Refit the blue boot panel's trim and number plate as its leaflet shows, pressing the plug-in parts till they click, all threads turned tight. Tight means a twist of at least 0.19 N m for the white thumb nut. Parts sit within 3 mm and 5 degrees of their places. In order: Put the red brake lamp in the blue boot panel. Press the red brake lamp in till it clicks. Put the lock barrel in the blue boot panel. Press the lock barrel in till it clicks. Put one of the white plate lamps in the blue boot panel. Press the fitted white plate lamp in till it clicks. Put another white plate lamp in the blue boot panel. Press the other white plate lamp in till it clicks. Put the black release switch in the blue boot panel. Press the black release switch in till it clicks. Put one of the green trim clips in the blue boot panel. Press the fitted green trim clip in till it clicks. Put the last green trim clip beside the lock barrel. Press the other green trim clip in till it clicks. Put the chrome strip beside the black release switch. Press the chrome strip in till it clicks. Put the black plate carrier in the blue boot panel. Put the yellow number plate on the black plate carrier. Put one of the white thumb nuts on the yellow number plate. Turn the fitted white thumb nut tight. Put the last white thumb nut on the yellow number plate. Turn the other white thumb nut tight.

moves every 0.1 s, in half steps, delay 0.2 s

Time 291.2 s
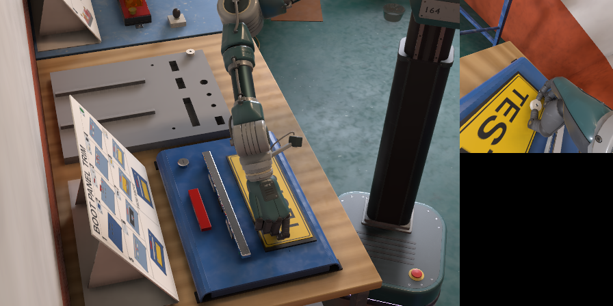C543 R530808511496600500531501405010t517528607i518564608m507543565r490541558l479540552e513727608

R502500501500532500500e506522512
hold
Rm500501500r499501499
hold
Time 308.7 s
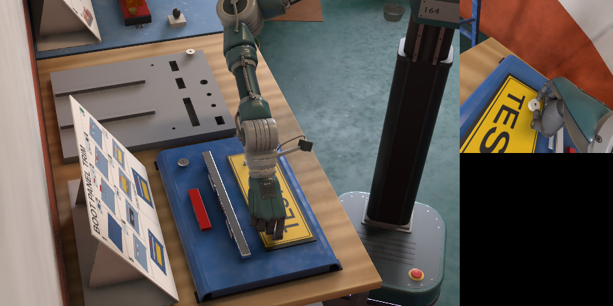C543 R529808511497600499520500402010t512529607i518564608m507545562r490543556l478542551e514730610

Rt500494500i499506499m500500502r500499501l500499501
Rt502490500i499510499m500499506r500500503l500500503
Rt504494500i499507500m500498507r500498506l500499504
Ri499503500m500499507r500499503l501497504
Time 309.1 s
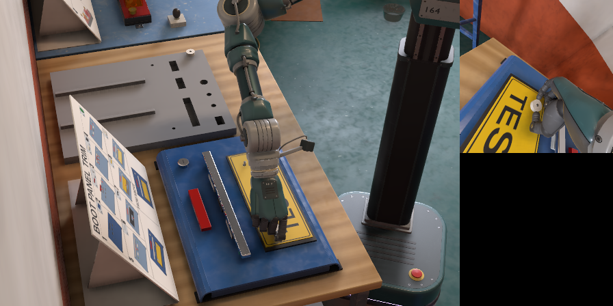C543 R530808511497600500520501402018t512524607i518568608m507545563r490543557l478541552e514731610

R502496501t502501499m500500506r500497504l501497504
R502486501t501501499r500499505
R503476502500506500500l500501503
R503468502500528500500r500500502l500500502e499508514
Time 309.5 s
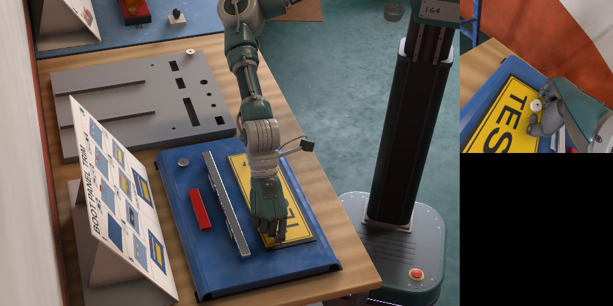C543 R530808511497600500520501402024t516520607i517574608m507543572r490540562l479539557e514731610

R503466502500554500500m500500501r500500501l500500501e509530519
R500468503502574501500e515538511
R502472501500586500500
R501478498500592500500
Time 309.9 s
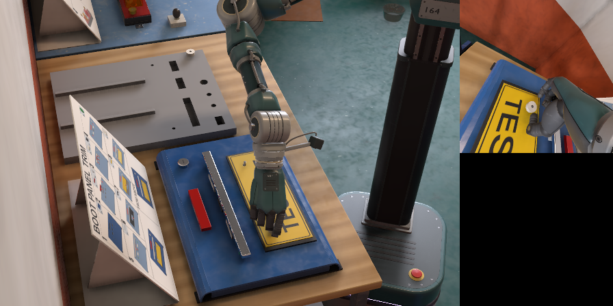C543 R530801511497600501488501401023t516520606i516574608m507543574r490540566l478539559e515734613

R503480500502596501500
R503484500502580501500
R504490501500546503500
hold
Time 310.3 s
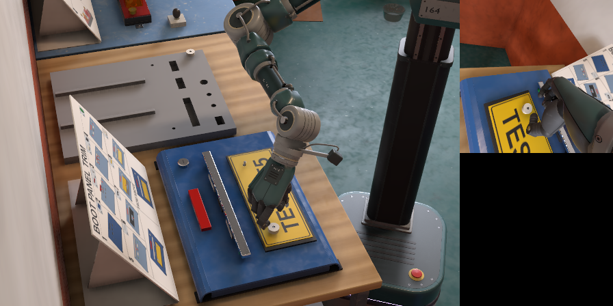C543 R530798511499600503437501422023t516520606i516574608m507543574r490540566l478539559e519740609

hold
hold
hold
hold
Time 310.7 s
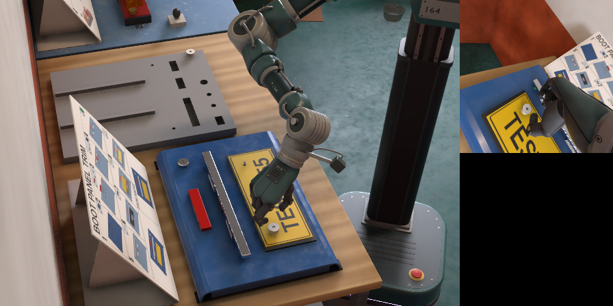C543 R530797511498600503428500430023t516520606i516574608m507543574r490540566l478539559e521743606

hold
R499490512
R494484525
R488484548
R482490566
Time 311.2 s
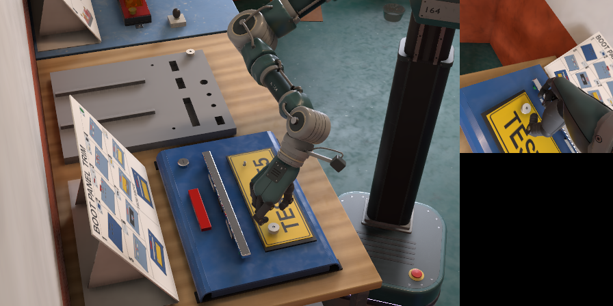C543 R529796513498600503428500430023t516520606i516574608m507543574r490540566l478539559e520742608

R475494586
R471498598e462440586
R470498607500502500500
R470498609500506500500
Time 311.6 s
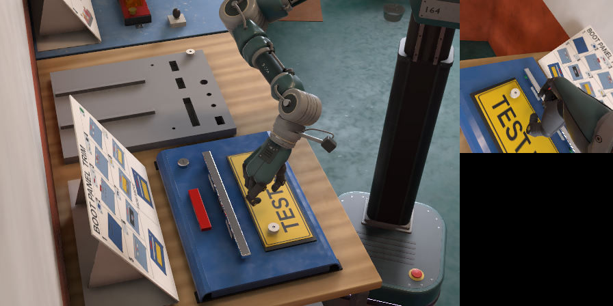C543 R525795526498600503428500430023t516520606i516574608m507543574r490540566l478539559e516737618

R469500611500508500500
R468500610500510500500
R469498608501510498500
R470498609501512498500
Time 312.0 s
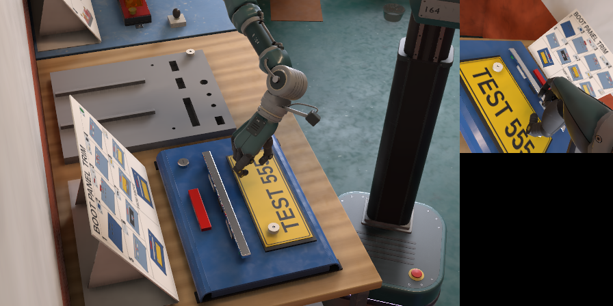C543 R518795551498600502425500434023t516520606i516574608m507543574r490540566l478539559e509716639

R470500609500512500500
R469500611500512500500
R468500610500514500500
R468500610498514499500e518412520
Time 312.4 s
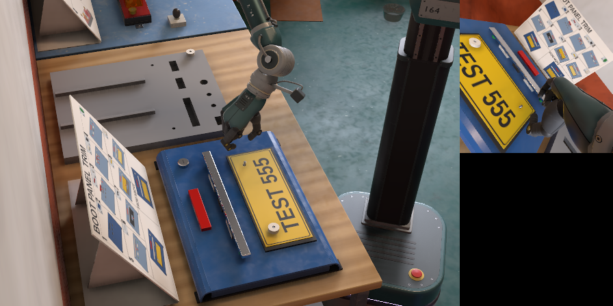C543 R512795573498600502420500440023t516520606i516574608m507543574r490540566l478539559e509694646

R470500609498514499500
R470498609500514500500
R469500611500514500500
R468500610500516500500
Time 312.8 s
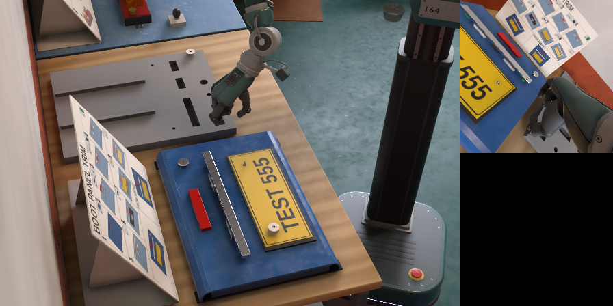C543 R506794595499600501415500448023t516520606i516574608m507543574r490540566l478539559e513678650

R468500610500516500500
R469500608500514500500
R469500608500514500500
R469498608500514500500e526486549
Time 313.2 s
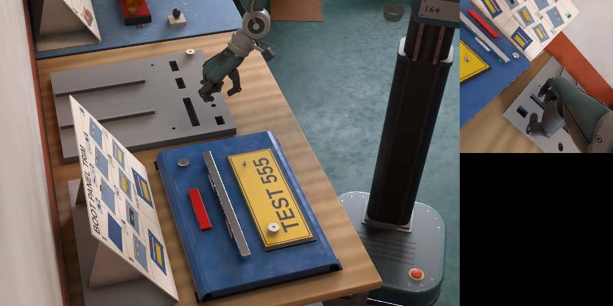C543 R500794614499600501410500456023t516520606i516574608m507543574r490540566l478539559e516671653

R469498608500512500500e536496573
R467498607500512500500e546504590
R468498610500510500500e556510597
R466496609500510500500e567520602
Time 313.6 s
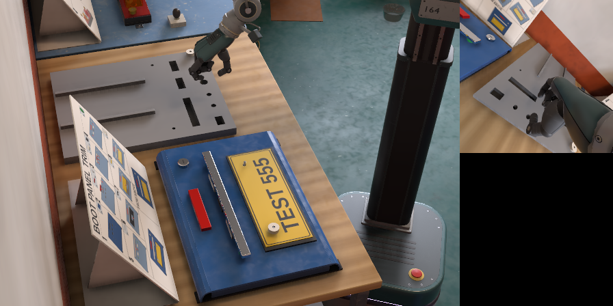C543 R494794636500600500406500465023t516520606i516574608m507543574r490540566l478539559e522667662

R468498610500510500500e573526600
R467498607500508500500e577536595
R467498607e578546586
R468498605502502501500e575556577
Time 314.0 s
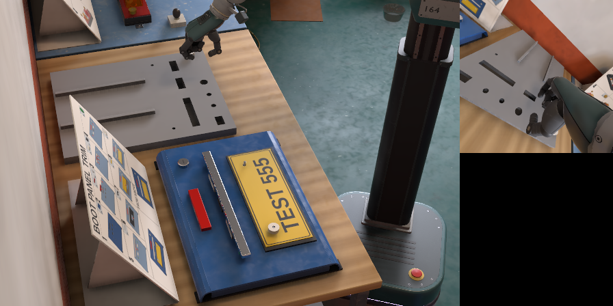C543 R487795659500600500404500472023t516520606i516574608m507543574r490540566l478539559e535670682

R469510601502502501500
R473522589
R482538563
R487544538
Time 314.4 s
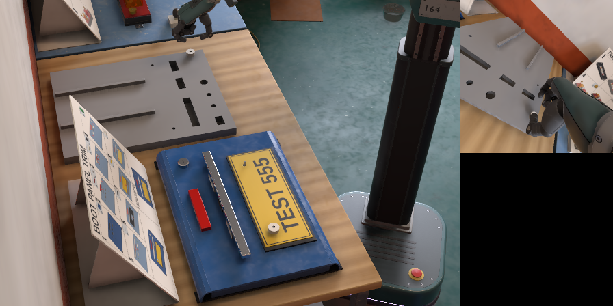C543 R481796680500600500404500473023t516520606i516574608m507543574r490540566l478539559e551681698

R494540515
R498530503
hold
hold
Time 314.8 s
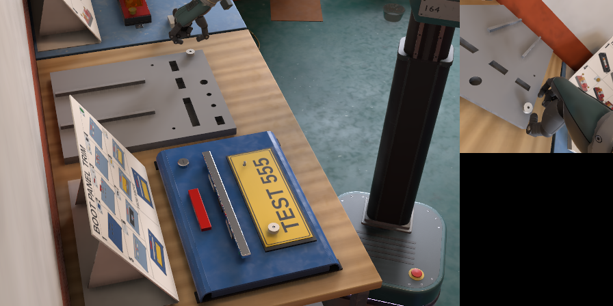C543 R479805688500600499404500473023t516520606i516574608m507543574r490540566l478539559e556694703

R502498497
hold
hold
hold
hold
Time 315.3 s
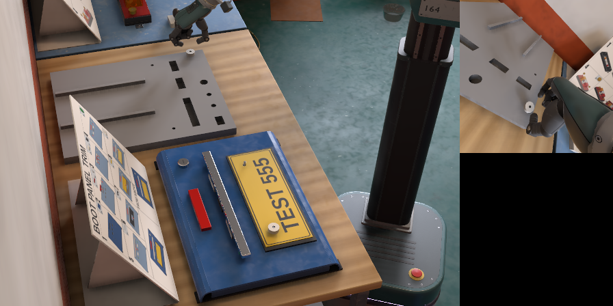C543 R479806687500600500404500473023t516520606i516574608m507543574r490540566l478539559e555696703

R501498496
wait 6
R502506497
R505516496
R505524494
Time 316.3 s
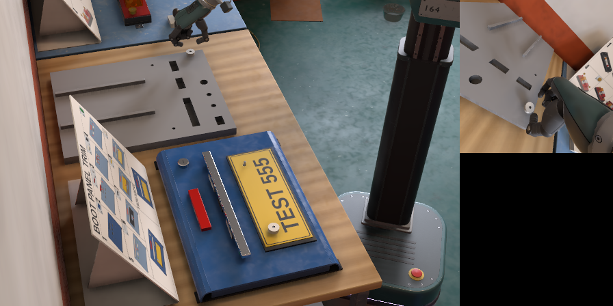C543 R479806687500600500404500473023t516520606i516574608m507543574r490540566l478539559e555696703

R504526495
R502522497
R503518500
hold
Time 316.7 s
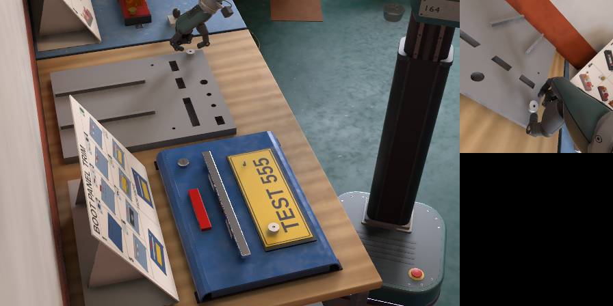C543 R480811687500600500404500473023t516520606i516574608m507543574r490540566l478539559e555701703

R501502498
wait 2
Rt501505500i501495500
hold
Ri501495500
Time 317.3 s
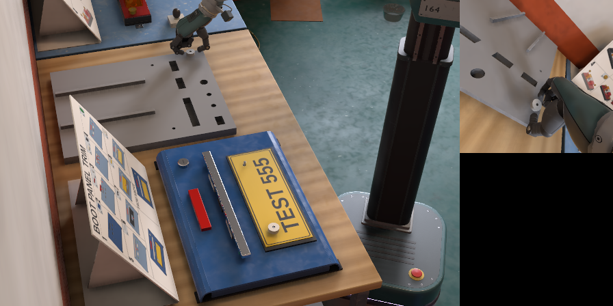C543 R480813687500600500404500473023t516520606i516574608m507543574r490540566l478539559e555702703

Rt500502500i500495500
Ri500495500
Rt500502500i500495500
Rt501503500i501495500
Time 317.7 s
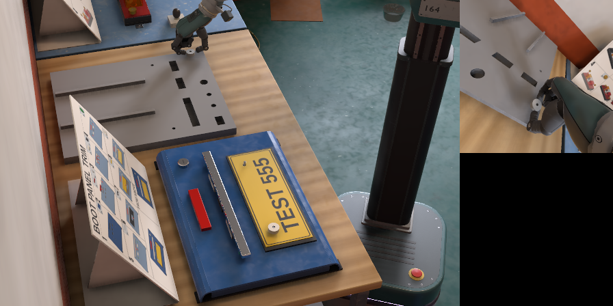C543 R480813687500600500404500473014t517525606i517566608m507543574r490540566l478539559e555702703

Rt501504500i501495500
Rt500500499i500499500
Rt500502499i500497498m500500498r500500499l501501499
Rt500505498i501495497m500500497r500500497l501501497
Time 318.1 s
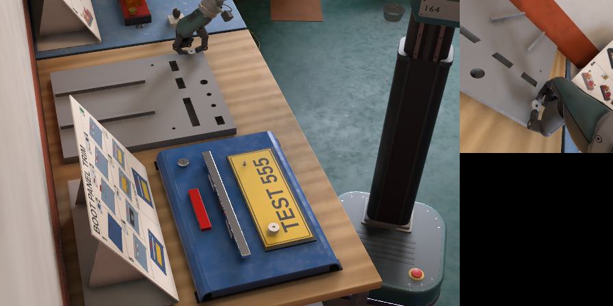C543 R480813687500600500404500473011t517527607i518563608m507543574r490540566l478539559e555702703

Rm500500497
Rt500505498i501493497m500500497r500500497l501500497
Rm500500497r500500497
Rm500500497l500500498
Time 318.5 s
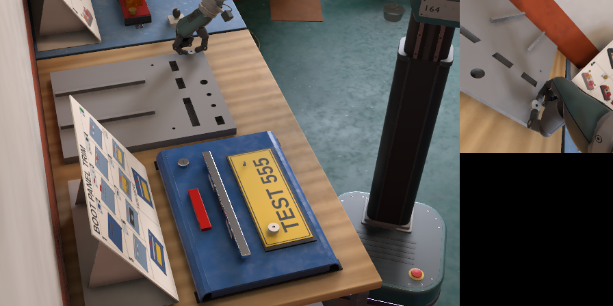C543 R480813687500600500404500473010t518528606i518563608m507543572r490540564l479540557e555702703

Rm500500497r500500497l500500498
hold
R501498498m500500497r500501497l500501498
R502488497
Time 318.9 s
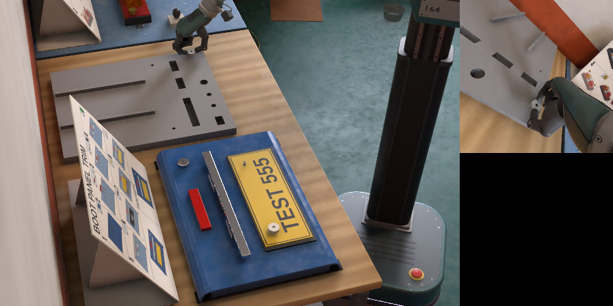C543 R480813687500600500404500473010t518529607i518563608m507544567r490540560l479540554e555702703

R502474497t499504498m500500497r500501498l500501498
R502456494
R505442486
R511434464m500501499r500501499l500501499
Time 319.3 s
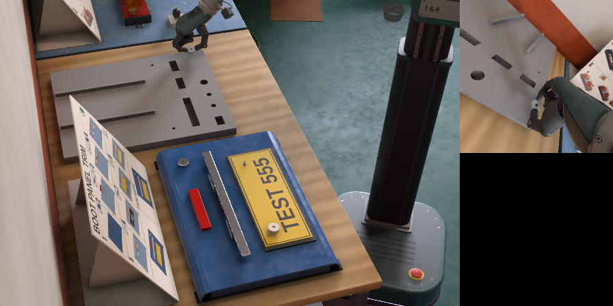C543 R480808687500600500404500473010t518529607i518563608m507544564r490541557l478541551e555697703

R520436438
R527456411e450420454
R533480393500496500500m500501500r499502499e437442444
R536498385498488499500e437464444
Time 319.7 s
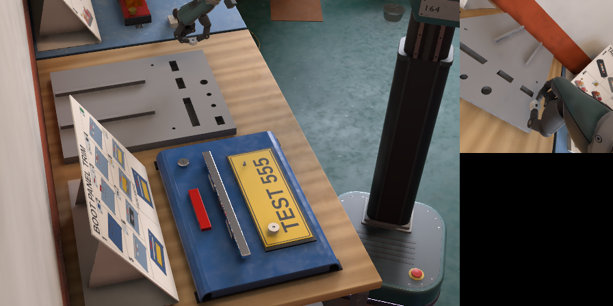C543 R483796676500600500404500473010t518529607i518563608m507544563r490542556l478542551e550680697

R536500385498480499500
R536500388500472500500
R536500388500468500500
R535500387500464500500
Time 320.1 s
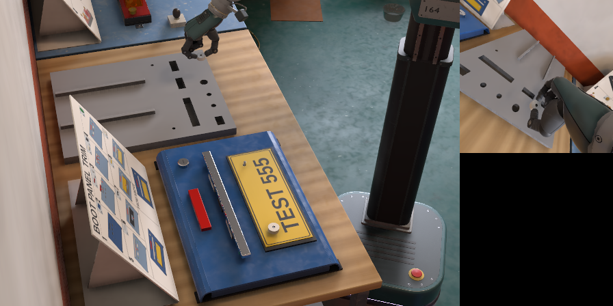C543 R489796654500600500408500462011t518529607i518563608m507545563r490543556l478542550e538674687

R535500387500464500500
R535500390500462500500
R535500390500462500500e458508452
R534498391498462499500e459510451
